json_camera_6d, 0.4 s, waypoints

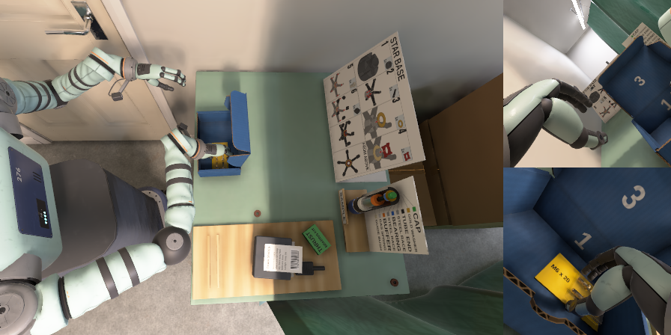R -111 -41 952, 5 26 96, 100 -7 -4, 44, tips 13 10 105, 18 67 105, 4 67 106. L -228 -248 821, 62 23 75, -79 16 60, 43, tips 12 -11 104, 18 -67 106, 4 -67 105. Base. Camera 930, 7 -27 -96
{"right": {"position": [-0.111, -0.041, 0.952], "rotation": [-0.057, -0.962, 0.266, 0.997, -0.069, -0.035], "gripper": 0.044, "thumb": [0.013, 0.010, 0.105], "index": [0.018, 0.067, 0.105], "middle": [0.004, 0.067, 0.106]}, "left": {"position": [-0.228, -0.248, 0.821], "rotation": [-0.014, 0.961, -0.276, -0.785, 0.160, 0.598], "gripper": 0.043, "thumb": [0.012, -0.011, 0.104], "index": [0.018, -0.067, 0.106], "middle": [0.004, -0.067, 0.105]}, "base": [0.000, 0.000, 0.000]}

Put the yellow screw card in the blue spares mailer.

{"right": {"position": [-0.111, -0.040, 0.953], "rotation": [-0.057, -0.962, 0.267, 0.997, -0.069, -0.038], "gripper": 0.052, "thumb": [0.013, 0.006, 0.105], "index": [0.018, 0.071, 0.105], "middle": [0.004, 0.070, 0.106]}, "left": {"position": [-0.228, -0.249, 0.821], "rotation": [-0.014, 0.961, -0.276, -0.785, 0.160, 0.598], "gripper": 0.043, "thumb": [0.012, -0.011, 0.105], "index": [0.018, -0.067, 0.105], "middle": [0.004, -0.067, 0.105]}, "base": [0.000, 0.000, 0.000]}
